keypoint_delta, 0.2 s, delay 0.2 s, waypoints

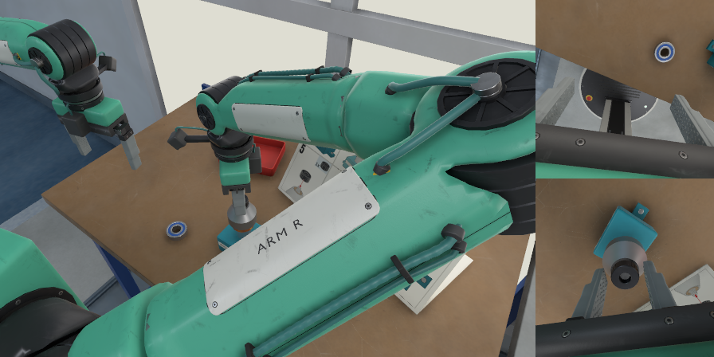R -66 500 456, 1 100 1, -10 -1 100, 42. L -315 437 519, 0 100 0, 93 0 -37, 110. Base. Camera 1480, -2 70 71, 100 2 0

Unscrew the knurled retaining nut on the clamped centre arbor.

R500500500449500519552500480 L500500500500500500500500500 B500500500
